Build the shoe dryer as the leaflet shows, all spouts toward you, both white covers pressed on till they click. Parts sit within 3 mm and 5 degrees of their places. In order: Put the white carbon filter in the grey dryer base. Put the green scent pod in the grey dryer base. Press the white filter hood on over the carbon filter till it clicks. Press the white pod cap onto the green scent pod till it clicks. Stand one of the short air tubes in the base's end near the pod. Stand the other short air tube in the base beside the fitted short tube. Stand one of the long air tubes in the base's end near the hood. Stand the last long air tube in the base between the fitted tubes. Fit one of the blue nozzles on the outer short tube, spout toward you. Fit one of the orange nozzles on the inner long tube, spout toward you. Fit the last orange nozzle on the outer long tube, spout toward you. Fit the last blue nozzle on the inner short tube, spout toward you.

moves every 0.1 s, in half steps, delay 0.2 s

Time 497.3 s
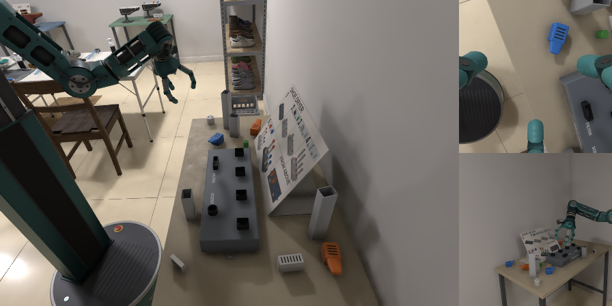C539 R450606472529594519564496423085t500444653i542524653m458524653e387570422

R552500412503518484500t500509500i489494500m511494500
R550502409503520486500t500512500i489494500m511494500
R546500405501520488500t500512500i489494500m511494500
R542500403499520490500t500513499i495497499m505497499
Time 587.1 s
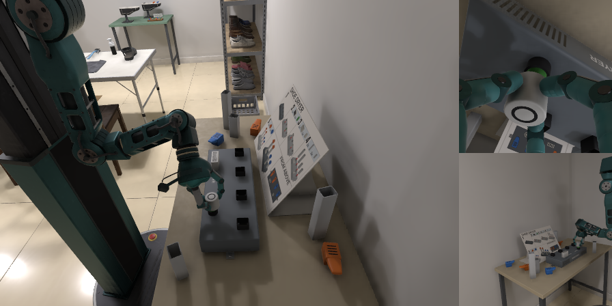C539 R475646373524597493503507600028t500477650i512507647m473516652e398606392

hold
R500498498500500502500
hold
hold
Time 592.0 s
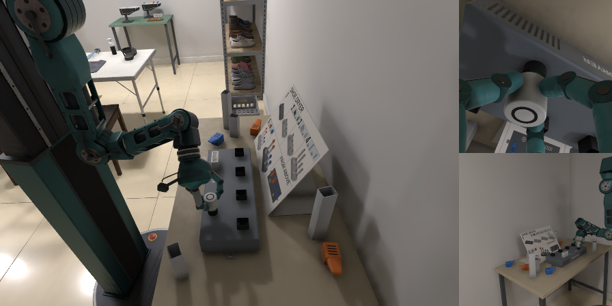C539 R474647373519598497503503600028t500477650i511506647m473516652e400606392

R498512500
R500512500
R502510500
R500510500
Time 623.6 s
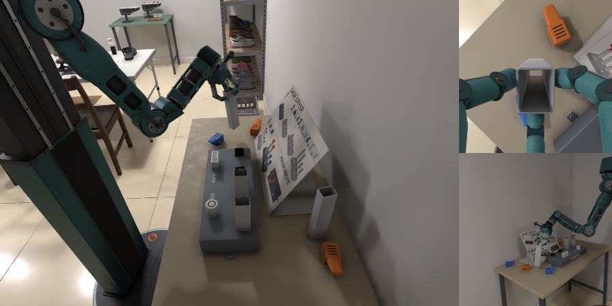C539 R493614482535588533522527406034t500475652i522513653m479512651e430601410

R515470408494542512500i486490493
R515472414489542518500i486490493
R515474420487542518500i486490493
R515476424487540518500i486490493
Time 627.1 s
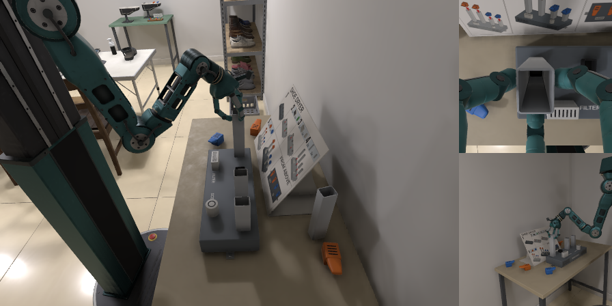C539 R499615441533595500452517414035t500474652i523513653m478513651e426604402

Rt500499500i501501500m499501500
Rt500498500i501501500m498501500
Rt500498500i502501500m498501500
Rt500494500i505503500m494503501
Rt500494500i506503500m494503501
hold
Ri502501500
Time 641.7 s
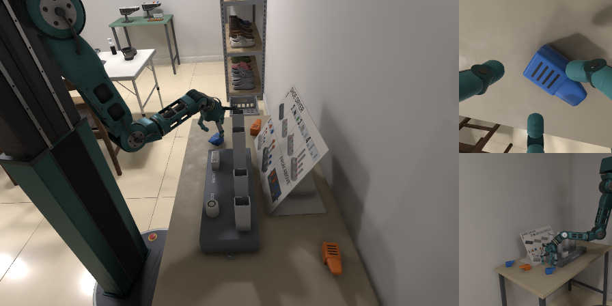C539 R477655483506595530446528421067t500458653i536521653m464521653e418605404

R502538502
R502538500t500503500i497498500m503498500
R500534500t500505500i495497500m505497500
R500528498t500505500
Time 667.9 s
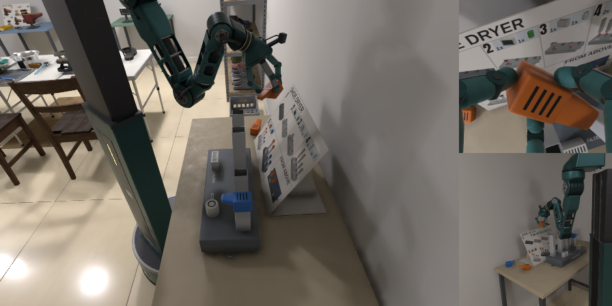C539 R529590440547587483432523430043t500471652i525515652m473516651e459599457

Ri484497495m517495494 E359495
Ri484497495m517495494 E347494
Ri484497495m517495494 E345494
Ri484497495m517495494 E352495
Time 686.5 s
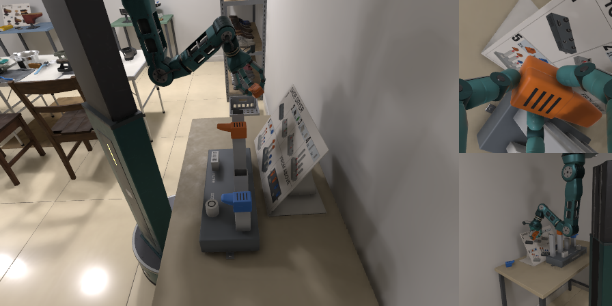C539 R517606477547586479509472404040t500475652i527516652m476514652e434585475

R491474469526540500500i484494494m516495494
R490478467524542501500i484494494m516496494
R488480468523542503500i484494494m516496494
R487482469523542503500i484494494m516496494
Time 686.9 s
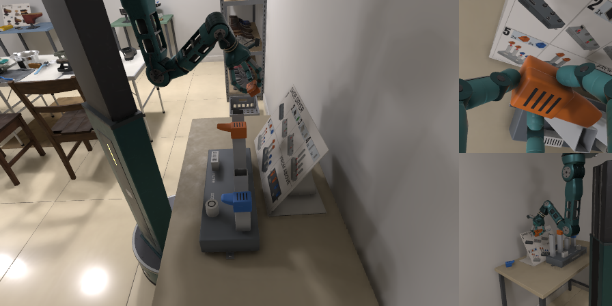C539 R514601470542589483478492403040t500475652i527516652m476514652e433585474

R487484469523542503500i484494494m516496494
R486488467522542506500i484494494m516496494
R488490466521542508500i484494494m516496494
R487494464519542509500i484494494m516496494
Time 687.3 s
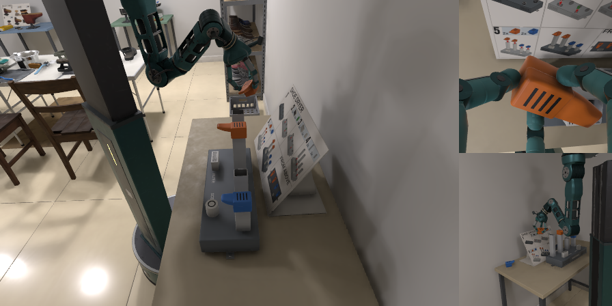C539 R511597463534593488447508415040t500475652i527516652m476514652e434585473

R487496464517544510500t500507497i484494494m516496494
R487498464515544511500i484494494m516496494
R487500464516542513500i483494494m516496494
R485502465515542515500i483494494m516496494
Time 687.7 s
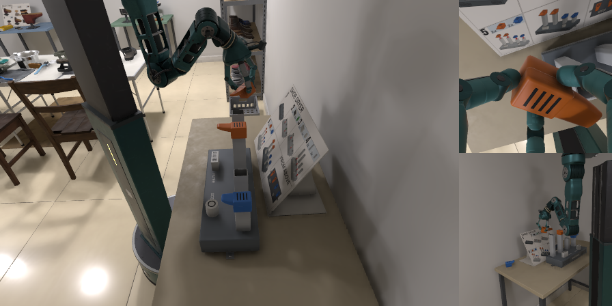C539 R508596455524597493422514439040t500475652i527516652m476514652e436585472

R487502464513544516500i483494494m516496494
R490504465514544518500i483494494m516496494
R488508468512542519500i483494494m516496494
R491510473510536519500i483494494m516496494
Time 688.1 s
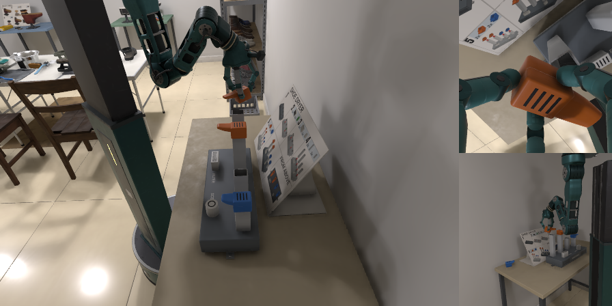C539 R505597447511599499405510470040t500475652i527516652m476514652e440584468

R494510481509532520500i483494494m516496494
R496512485507524517500i483494494m516496494
R497516488505516511500i483494494m516496494
R496516491503510507500i483494494m516496494
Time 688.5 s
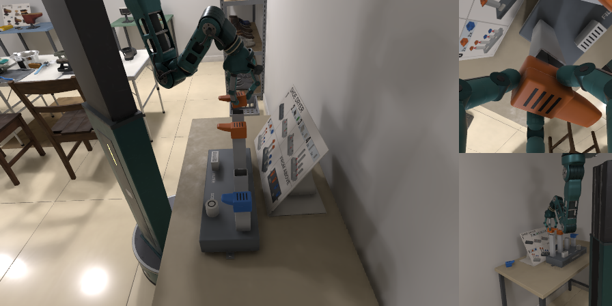C539 R503599442496600506400497496040t500475652i527516652m476514652e445583465

Ri483494494m516496494
Ri483494494m516496494
Ri483494494m516496494
Ri483494494m516496494
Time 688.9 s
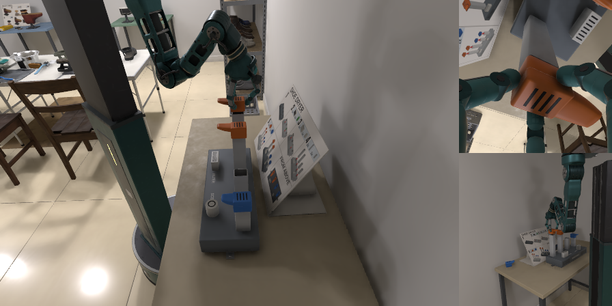C539 R502601441492599509400492502040t500475652i527516652m476514652e445583465

R500502500498500501500i483494494m516496494
R501508502499500503500i483494494m516496494
R501510502500500504500i483494494m516496494
R501512502500500504500i483494494m516496494
R503512501i483494494m517497494
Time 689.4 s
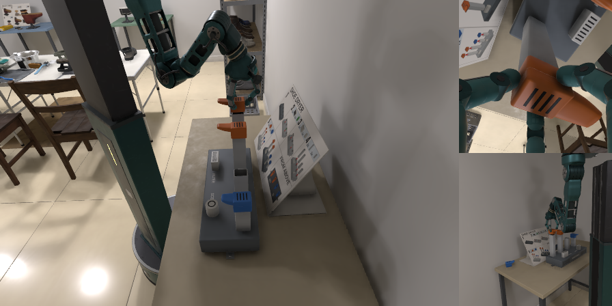C539 R502602441491599508400491502040t500475652i527516652m476514652e445583465

R500510500i483494494m517497494
R500510500i483494494m517497494
R500510500i483494494m517497494
R500510500i483494494m517497494
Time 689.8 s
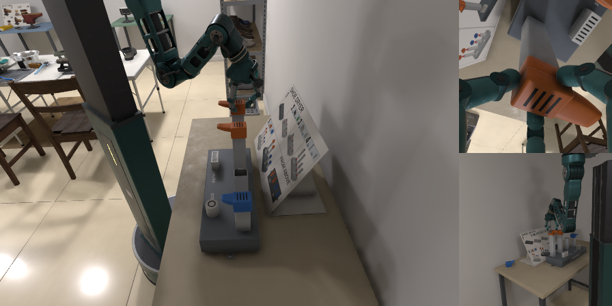C539 R502605441490599508401489502040t500475652i527516652m476514652e444583466

R500510500i483494494m517497494
R500510500t500506498i483494494m517497494
R500510500i483494494m517497494
R500512500i483494494m517497494
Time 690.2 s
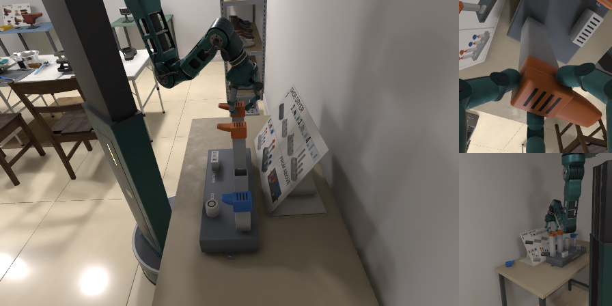C539 R502607441490599508401489502040t500475652i527516652m476514652e443584466

R498510501i483494494m517497494
R498506501i483494494m517497494
Ri483494494m517497494
Ri483494494m517497494
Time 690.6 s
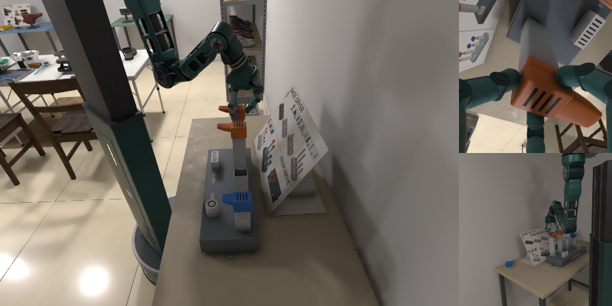C539 R502609441490599508401489502040t500475652i527516652m476514652e442584467

Ri483494494m517497494
Rt500505498i486495495m513496495
Rt500502500i495498499m505499499
Rt500499500i501500500m499500500
Rt500499500
Rt500498500i501501500m499501500
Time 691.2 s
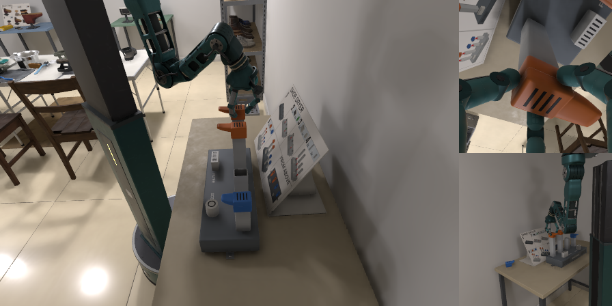C539 R502609441490599508401490502043t500474652i529517652m474515652e442584467

Rt500497500i502501500m498501500
Rt500494500i504502500m496502500
Rt500489500i508505500m492504500
Ri506503500m494504500
Ri502501500
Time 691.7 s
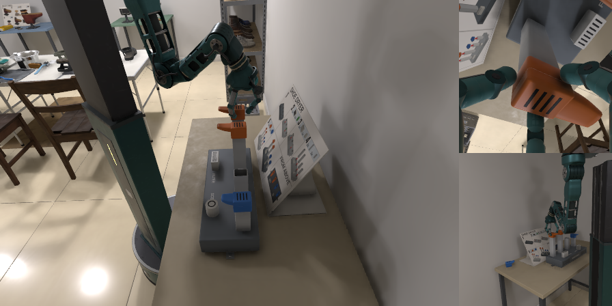C539 R502610441490599508401489502053t500467652i533519652m470517652e442584467

Ri499499500
Ri498499500
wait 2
R503476503498498496500t500495500i503502500m496502500
R506456508493494490500
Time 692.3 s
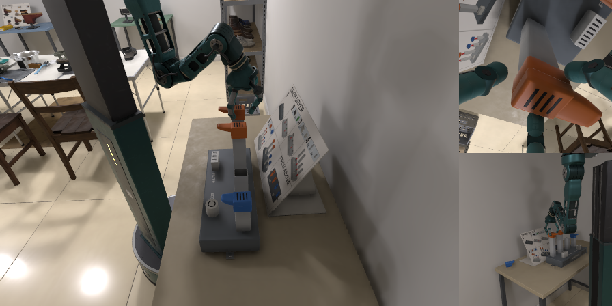C539 R502610441490599508401489502061t500461652i534520652m466519652e442584467

R513458520487488475500
R523470534482482462500t500499500
R536482550477476457500
R548492562479470457500
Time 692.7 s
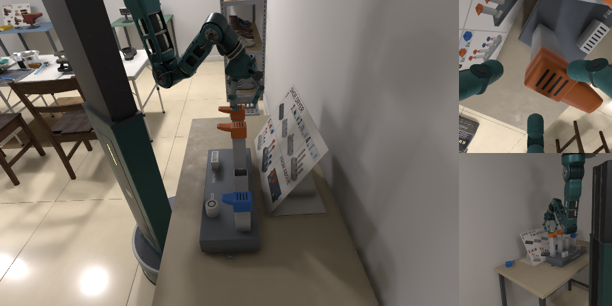C539 R506601445507600499400507494069t500457652i537521652m463521652e438585470

R557496571480466458500
R564498577482466462500
R567500580486466467500
R565500581487466471500
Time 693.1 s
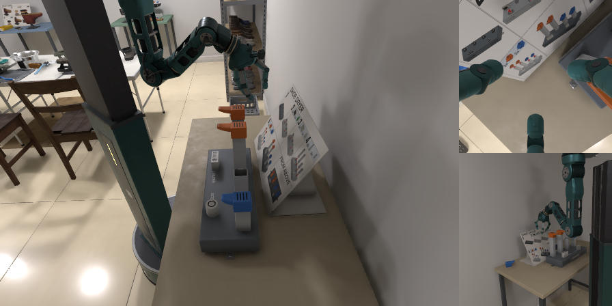C539 R519600460539592489412533467069t500457652i537521652m463521652e426585476

R563500582488468477500
R562502584488470483500
R562506584488470488500
R564510584487470490500
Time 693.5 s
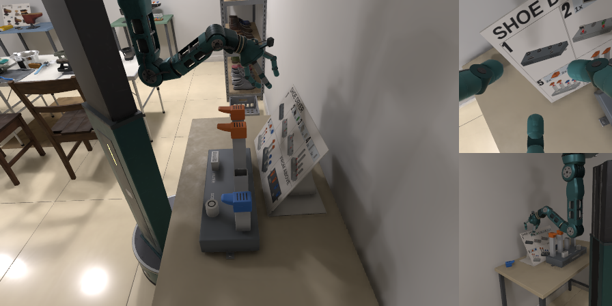C539 R533599478556582492429543444069t500457652i537521652m463521652e428585476

R566512583487472495500
R568514582488472498500
R569514579489474505500
R569518575487474510500
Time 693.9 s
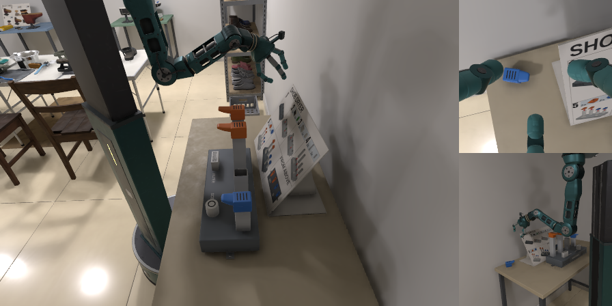C539 R547602497561579496445539426069t500457652i537521652m463521652e441585477

R564532568487476514500
R555552557485480522500
R534574533485486526500
R514590513486492528500
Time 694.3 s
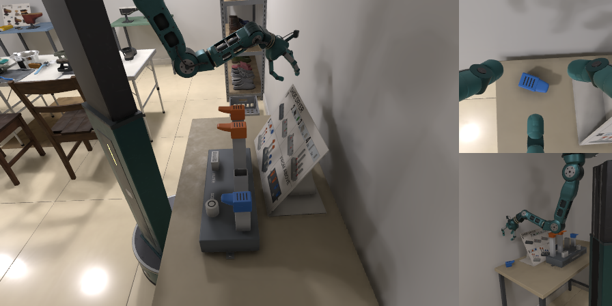C539 R561609512552585497455525414069t500457652i537521652m463521652e460579483

R506586504487494525500
R505574502489496524500
R503556501491498519500
R501540502493498514500
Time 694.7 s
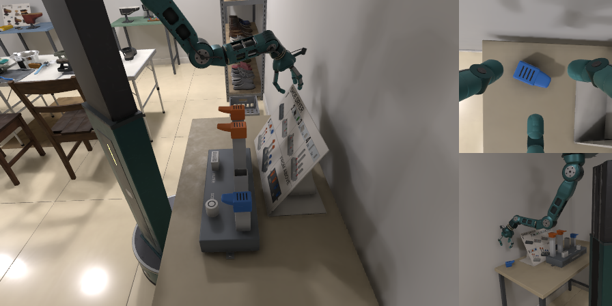C539 R563628514535593490456506410069t500457652i537521652m463521652e472573487

R500520500497498508500
R500504500
hold
hold
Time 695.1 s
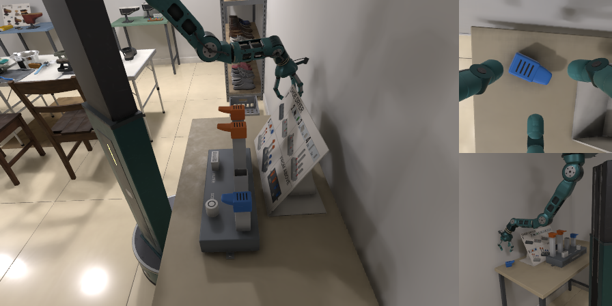C539 R563633514528595487457500410069t500457652i537521652m463521652e476570488

R500504500
R500516500e503514501
R500532500e503530501
R500546500e503538501
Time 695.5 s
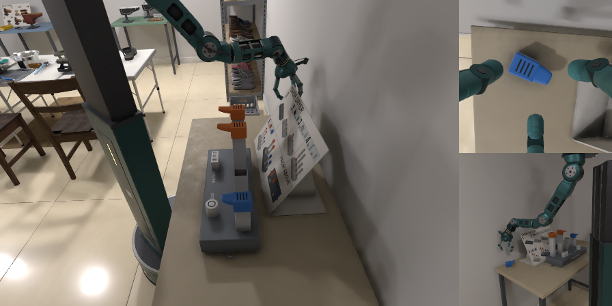C539 R563635514528595487457501410069t500457652i537521652m463521652e476571488

R500548500e503538501
R500540500500500500500e503538501
R500536500e501538502
R500536500e500538500
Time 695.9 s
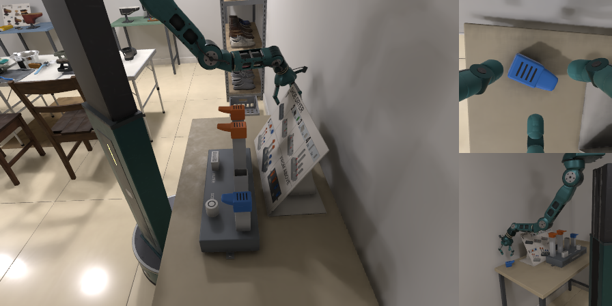C539 R563645514528595487457500410069t500457652i537521652m463521652e476579488

R500538500e500538500
R500534500e500540500
R500522500e498538501
hold
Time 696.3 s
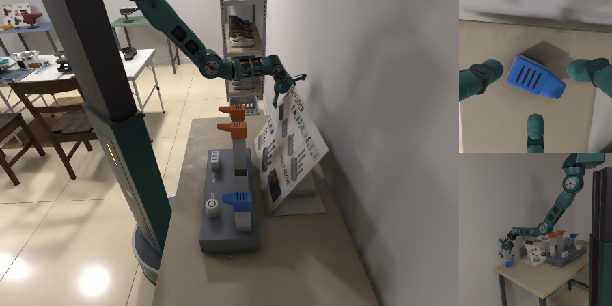C539 R563653514528595487457500410069t500457652i537521652m463521652e476588488

hold
hold
hold
hold
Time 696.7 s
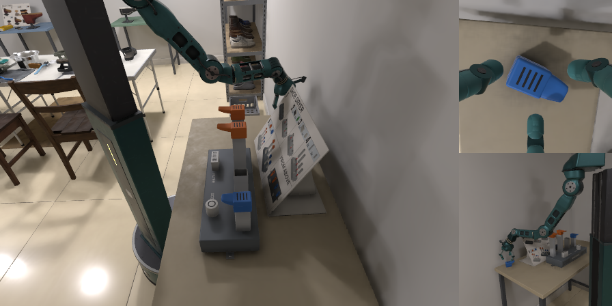C539 R563654514528595487457500410069t500457652i537521652m463521652e476590488

R501518502500496500500
R501534502500494500500
R500538500500494500500
R500538500500496500500t500503500i498499500m502499500
R500536500500498500500t500505500i496498500m504498500
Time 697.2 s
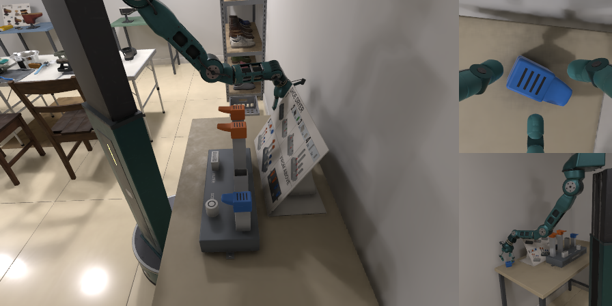C539 R563659514528595488460500408069t500457652i537521652m463521652e478589488

R501530502t500505500
R501522502t500505500i496498500m504498500
R500514500t500505500i496498500m504498500
Rt500505500i496498500m504498500
